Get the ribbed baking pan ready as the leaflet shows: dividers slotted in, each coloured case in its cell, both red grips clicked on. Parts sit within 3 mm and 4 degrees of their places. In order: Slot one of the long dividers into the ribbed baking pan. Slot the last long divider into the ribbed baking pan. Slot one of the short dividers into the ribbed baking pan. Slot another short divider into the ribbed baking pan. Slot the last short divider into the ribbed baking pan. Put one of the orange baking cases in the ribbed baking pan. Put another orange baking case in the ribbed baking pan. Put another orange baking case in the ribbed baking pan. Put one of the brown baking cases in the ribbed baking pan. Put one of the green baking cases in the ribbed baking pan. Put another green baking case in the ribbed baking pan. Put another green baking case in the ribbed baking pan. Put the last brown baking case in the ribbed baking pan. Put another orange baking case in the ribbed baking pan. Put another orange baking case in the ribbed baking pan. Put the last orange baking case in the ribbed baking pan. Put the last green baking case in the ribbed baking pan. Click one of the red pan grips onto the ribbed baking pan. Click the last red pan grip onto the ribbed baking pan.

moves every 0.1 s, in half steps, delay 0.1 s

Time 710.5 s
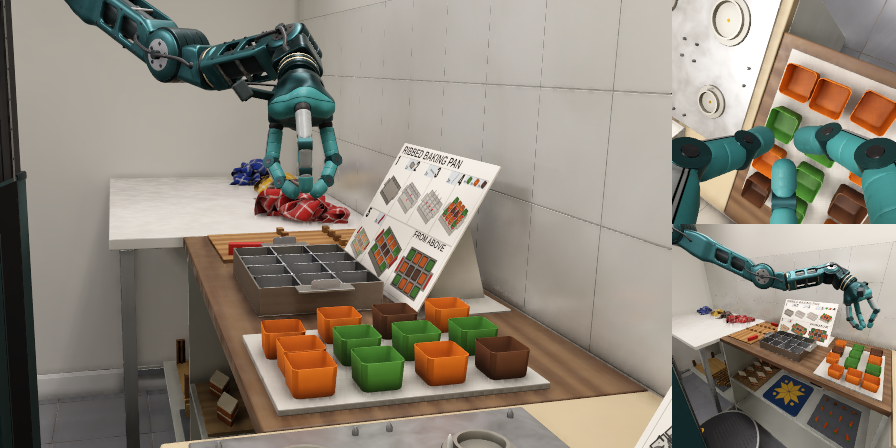C511 R493534503509590458487542590017t500483653i515509652m485508652e434493586

R503490473501478503500
R501496492
R501500503498498499500
hold
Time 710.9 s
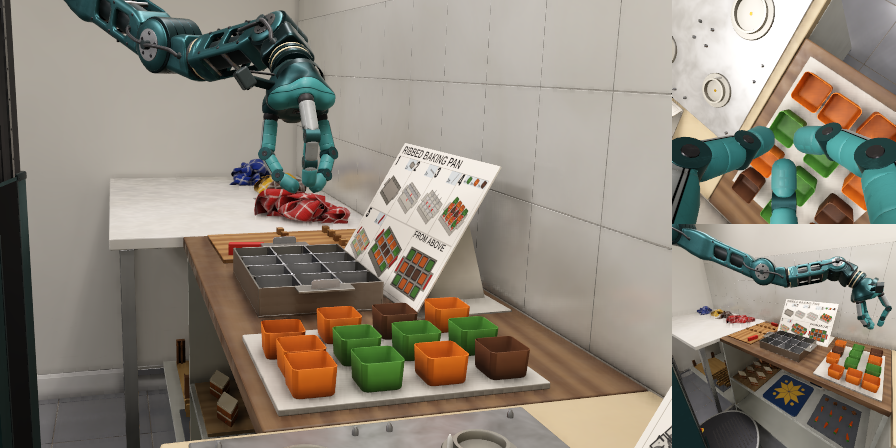C511 R493532498512591460473542587017t500483653i515509652m485508652e432489580

hold
hold
R500506500e501504498
R500518500e501514498
R500530500e501528498
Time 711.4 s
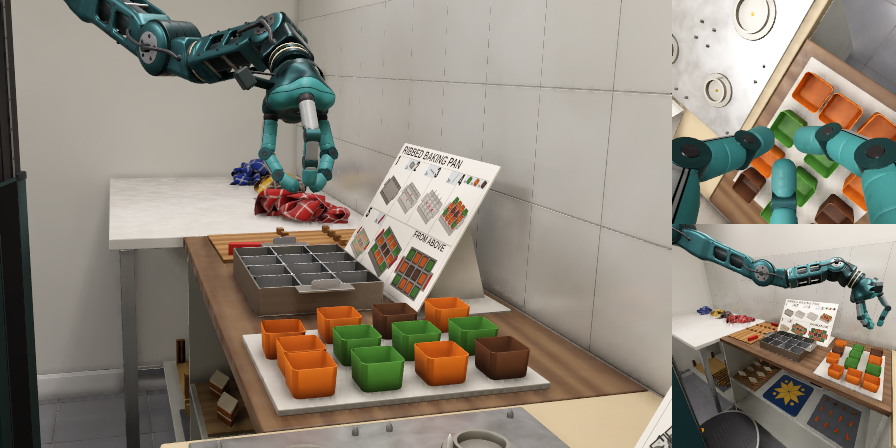C511 R493533498512591459473542587017t500483653i515509652m485508652e432491581

R500540500e501538498
R500550500e501542498
R500550500e501540498
R500544500e500538500
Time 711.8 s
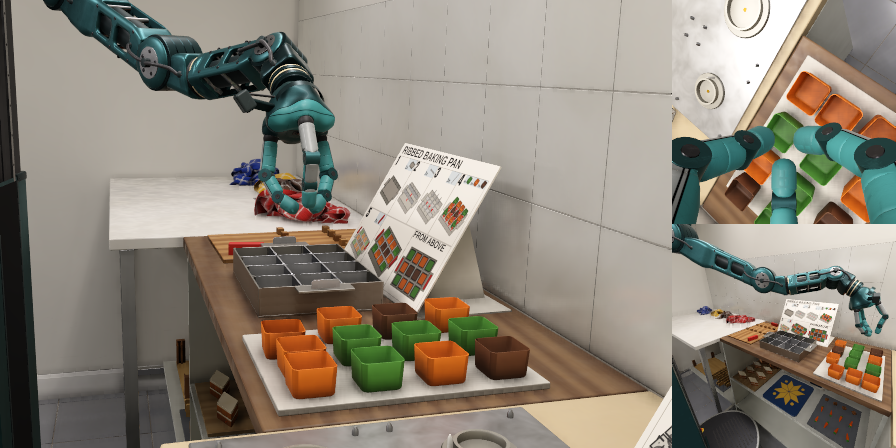C511 R493542498512591459473542587017t500483653i515509652m485508652e432499581

R500538500e501538498
R500538500e501540498
R500542500e501542498
R500540500e500542500
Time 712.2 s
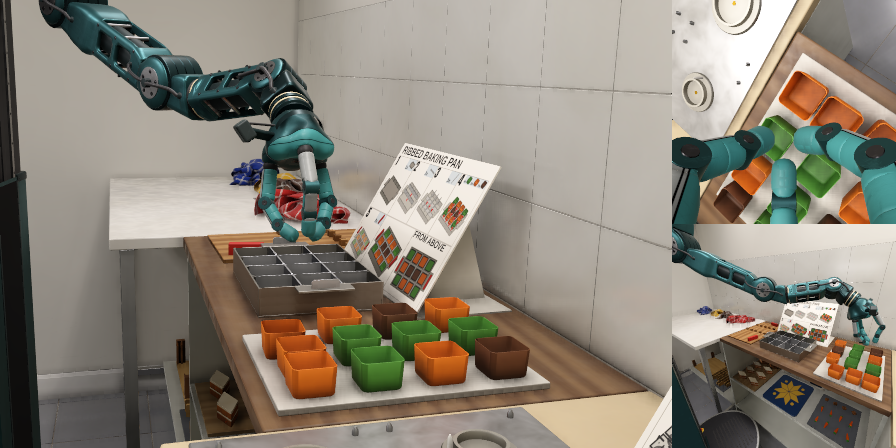C511 R493549498512590459473543587017t500483653i515509652m485508652e432505581

R500538500e500542500
R499540502e500542500
R499540502e500540500
R500538500e500538500
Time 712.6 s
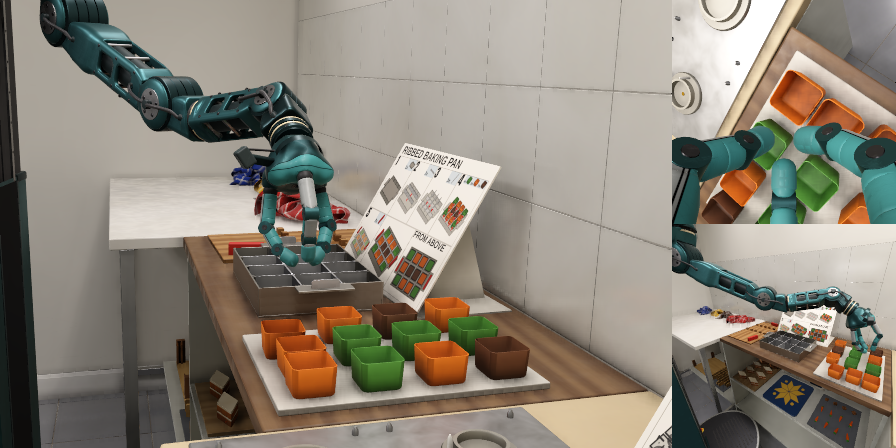C511 R493559498512591459473542587017t500483653i515509652m485508652e432516581

R500538500e501538498
R500538500e501538498
R500538500e500538500
R500538500e501538498
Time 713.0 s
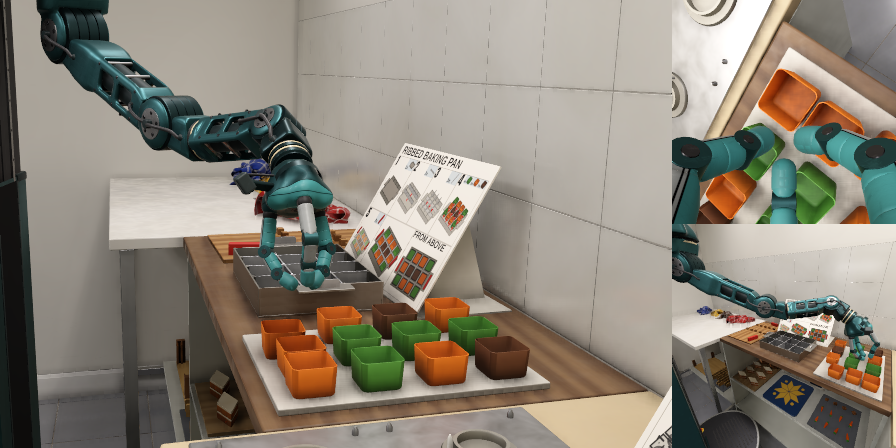C511 R493566498512591459473542587017t500483653i515509652m485508652e432522581

R500538500e500540500
R500538500e500542500
R500532500e500542500
R500522500e500534500
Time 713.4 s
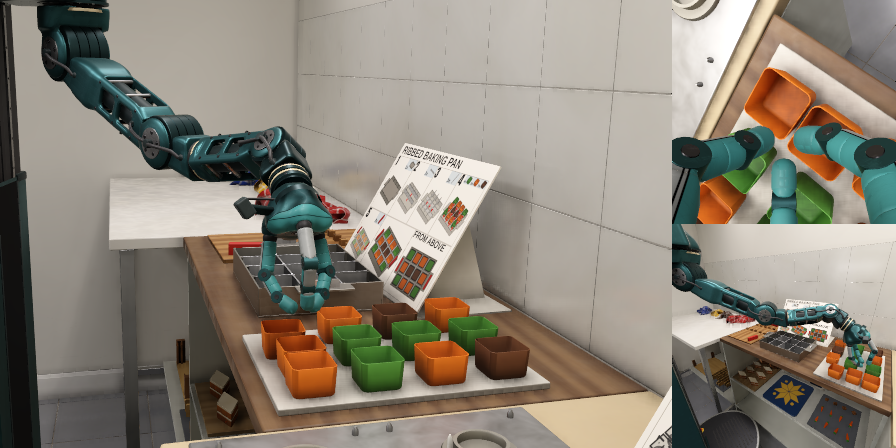C511 R493575498512591459473542587017t500483653i515509652m485508652e432532581

R500510500e500518500
hold
R499500502
hold
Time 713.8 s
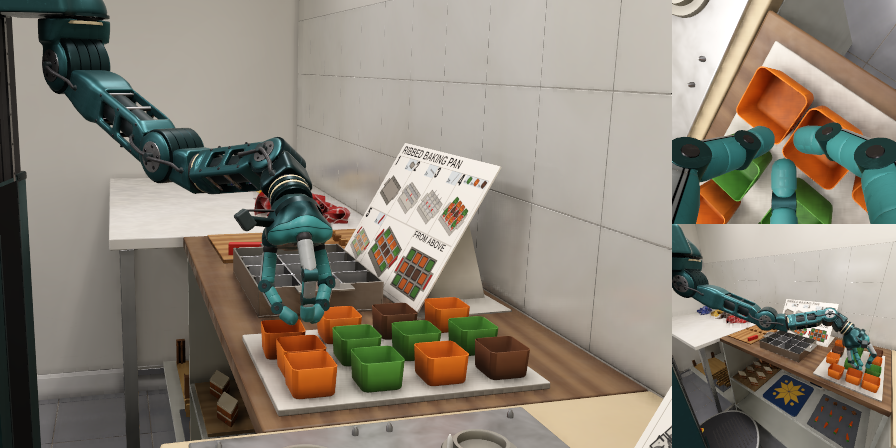C511 R493577498513590459473543587017t500483653i515509652m485508652e432535581

hold
Rt500497500i502501500m498501500
Rt500492500i507504500m493504500
Rt500487500i512507501m488507501
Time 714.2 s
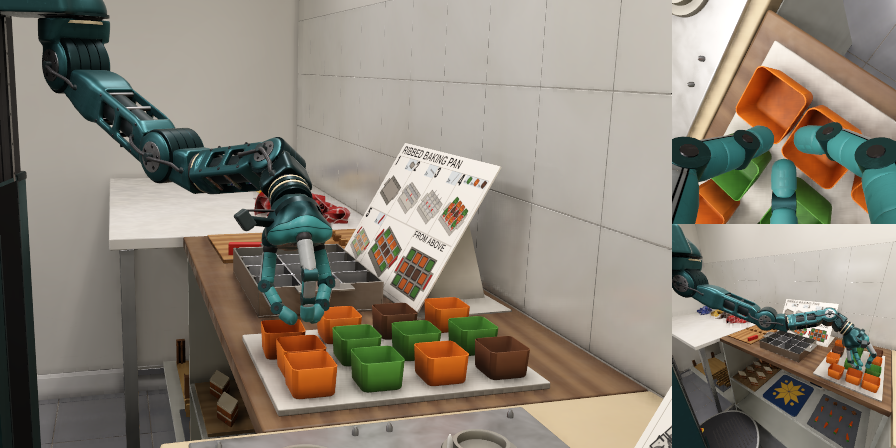C511 R493577498512591459473543587023t500480653i517510652m483510652e432535581

Rt500484500i515508501m485509501
Rt500483500i516509500m484509500
Rt500482500i516509500m484509500
Rt500486500i513507500m487507500
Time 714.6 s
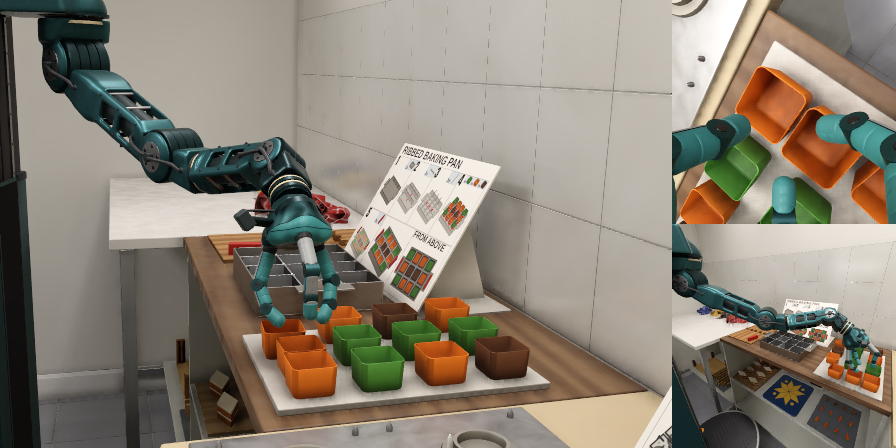C511 R493577498512591459473543587064t500459653i535520653m465520653e432535581

hold
hold
hold
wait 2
R501522503
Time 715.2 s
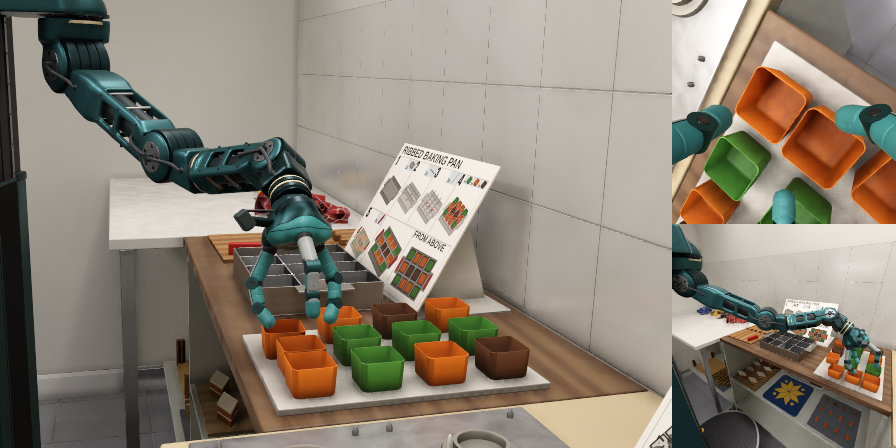C511 R493577498512591459473543587081t500451653i542525653m458524653e432535581

R500542504
R500548504502500501500
R501538503
R502522501
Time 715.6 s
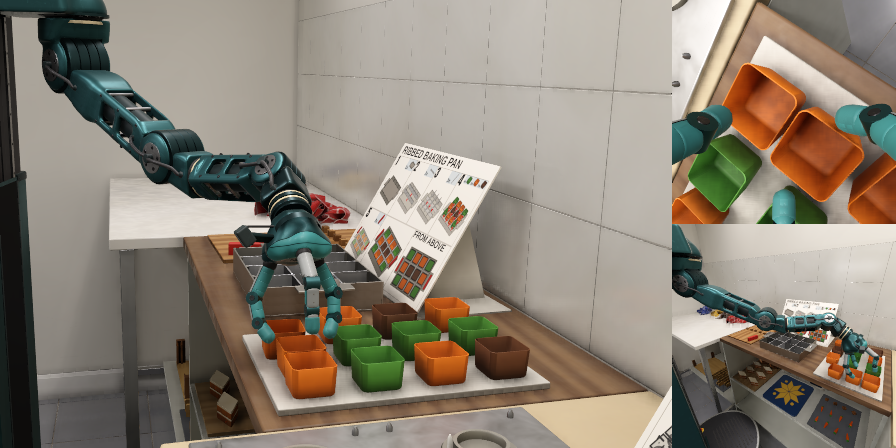C511 R493584498512591460473542587082t500451653i542525653m458524653e432535581

hold
hold
hold
Rt500505500i496497500m504497500
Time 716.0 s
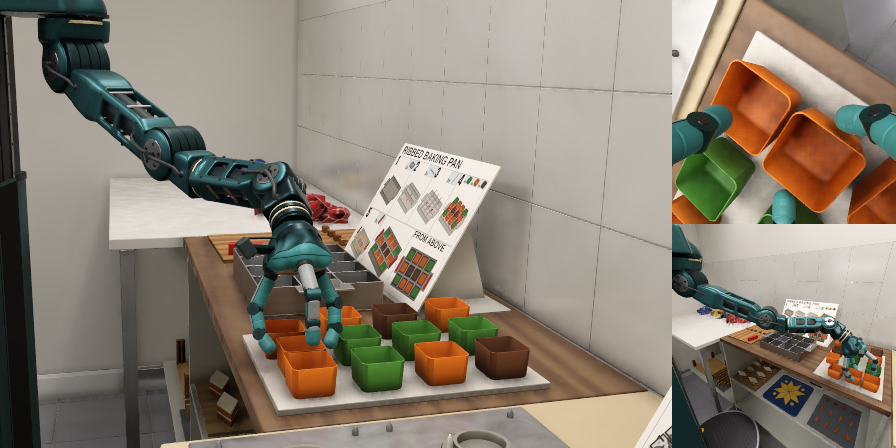C511 R493586498512591460473542587082t500451653i542525653m458524653e433534581

hold
Rt500505500i495497500m505497500
Ri497498499m503498499
Rt500507499i491495498m509495498
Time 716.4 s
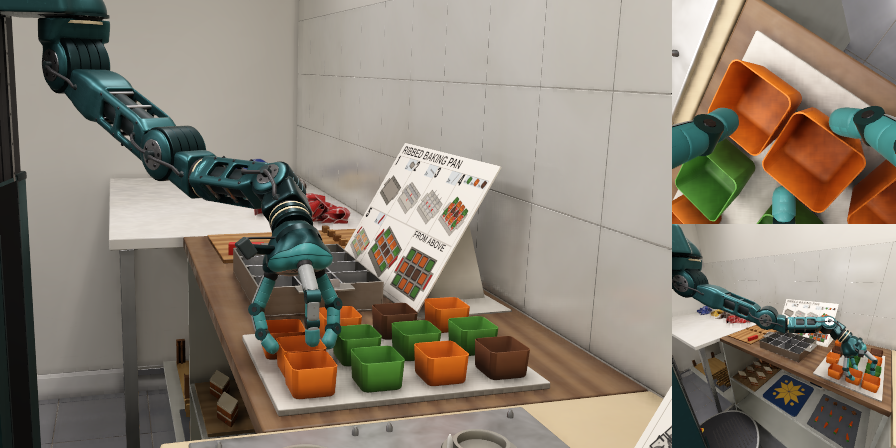C511 R493586498512591460473542587071t500456653i538522653m462522653e433534581

Rt500503499i497498499m504498499
R500484500t500500499i500500501m500500501
R498456499t500498500
R499432508
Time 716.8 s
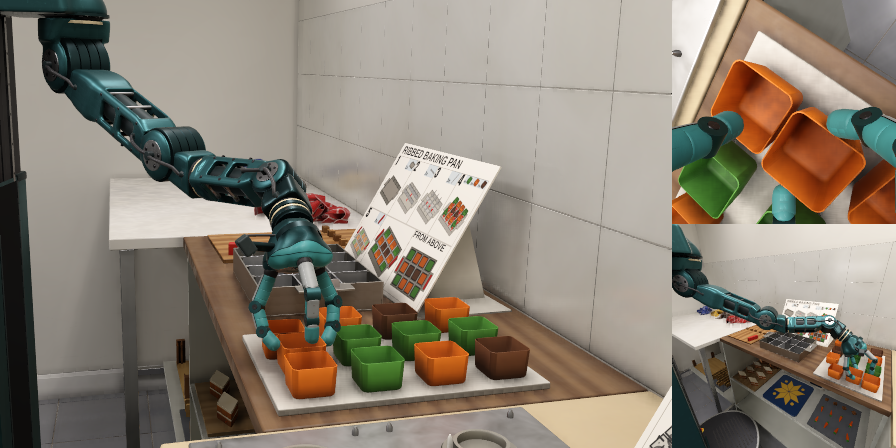C511 R493584498512591460473542587068t500459652i537522653m463521653e433534581

R496420524i499499500m501500500
R495432559498500499500m501499499
R490456596i499499499
R489478624
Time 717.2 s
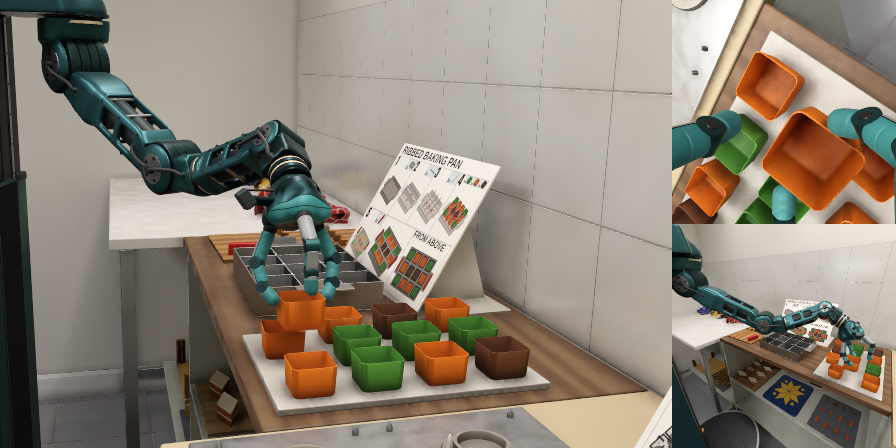C511 R492569509513590459474543586069t500458652i537522653m463521653e431545588

R489490636i498499499
R488498638500502500500
R486500637
R486500637499502502500m502499500
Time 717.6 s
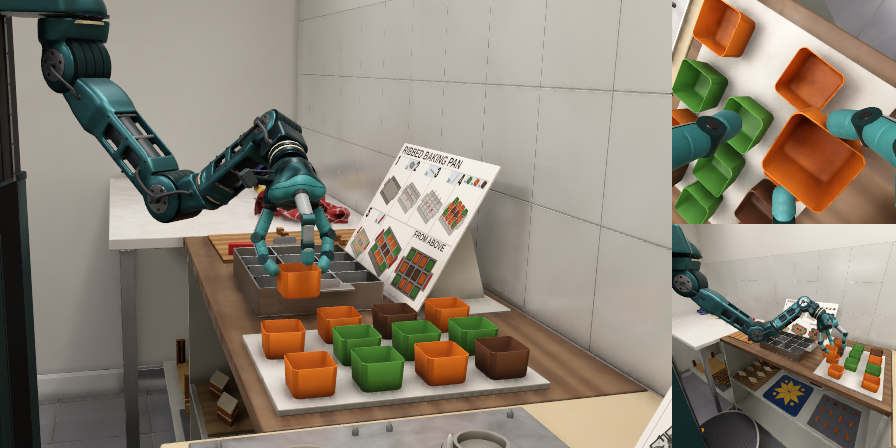C511 R490568537514590459474544586069t500458652i537521652m463522652e428558604

R487500640
R487502640499502502500
R488502638498502499500
R488502638
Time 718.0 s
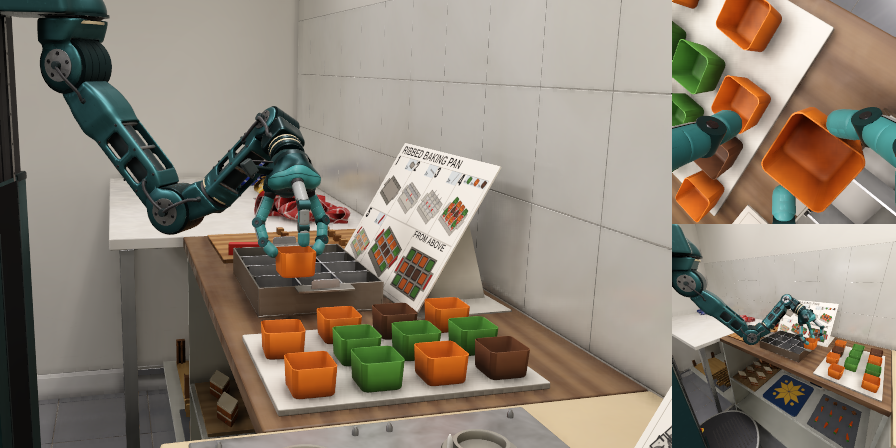C511 R487568566513589457475545586068t500458652i537521652m463521653e425566619

R488500638
R488500638i498499500
R490500639499502502500
R490500639497502501500m502499499
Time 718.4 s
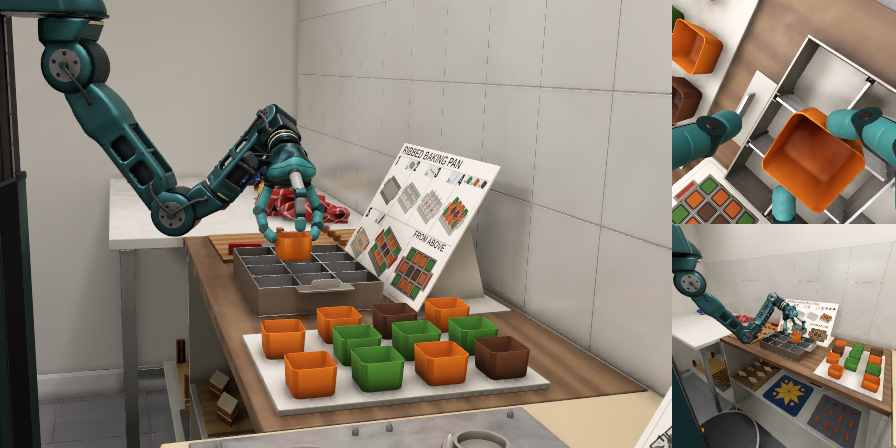C511 R484568594513589457475545586068t500458652i537521652m463521653e423569634

R488502638
R488506638
R488510632m502499500
R491514614500502500500
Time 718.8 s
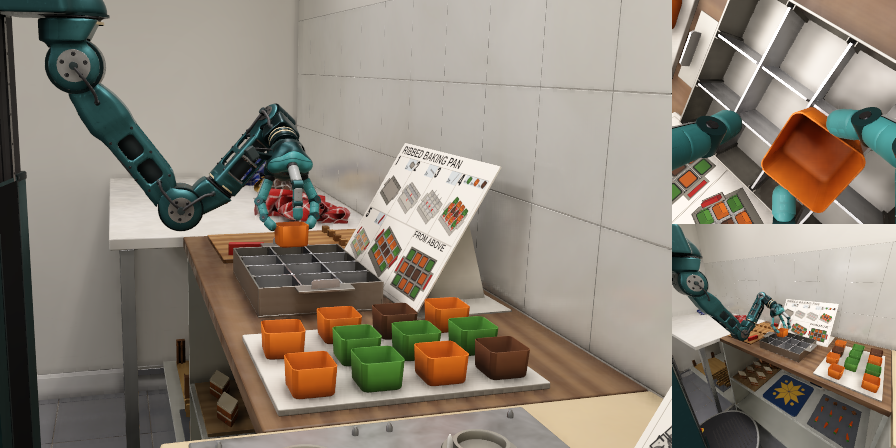C511 R482569622513589456475546585068t500458652i537521652m463521652e422568648

R493520584
R496520550500500500500m503498500
R498512521
hold
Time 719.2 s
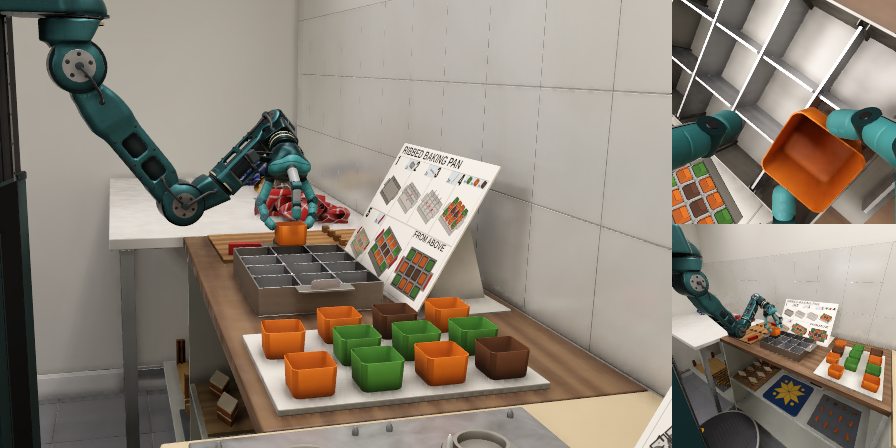C511 R481572634513588455476547585068t500458652i537521652m463521652e420568653

hold
hold
Rm502499500
R502502501i497498500
R504510500
